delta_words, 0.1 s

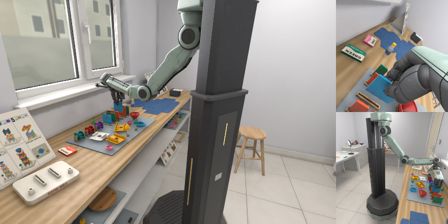R -381 450 1380, 3 99 11, 32 -12 94, 0, tips 19 46 148, 31 64 150, 8 64 150, -13 50 71. Base. Camera 595, 1 35 94, 100 -4 0

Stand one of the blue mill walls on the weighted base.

R right 3 up 36 near 14 tipaway 1 ccw 7t501512496i499495498m500494497r500501497 B500500500
